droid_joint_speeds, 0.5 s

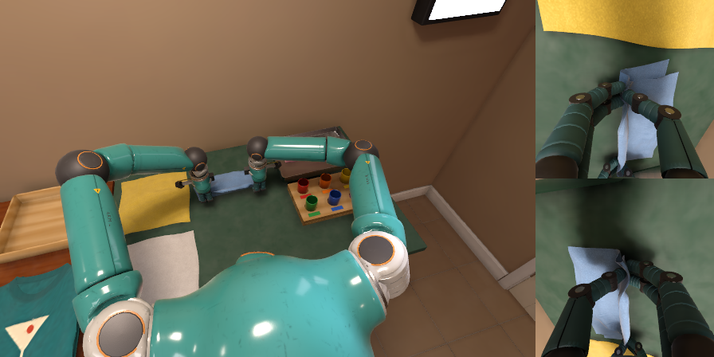R joints 93 47 -75 93 75 -79 -114, 553 -99 875, 21 1 -98, -98 -2 -21, 0, tips 0 -7 144, 12 9 146, -12 10 146. L joints 123 42 -118 91 -79 50 69, 554 89 877, 20 0 -98, 98 0 20, 0, tips 0 6 143, 12 -7 146, -12 -7 145. Torso joints 448. Base. Camera -118 29 1685, 64 -16 -75, -26 -97 -1

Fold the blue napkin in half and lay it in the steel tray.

[0.10, -0.02, 0.05, -0.13, 0.00, -0.02, -0.09, 1.00, 0.000, 0.000, 0.000, 0.000, 0.000, 0.000, 0.000, 0.000, 0.000, 0.05, 0.01, 0.05, -0.14, 0.04, 0.07, -0.12, 1.00, 0.000, 0.000, 0.000, 0.000, 0.000, 0.000, 0.000, 0.000, 0.000, 0.000, 0.000, 0.000, 0.000]
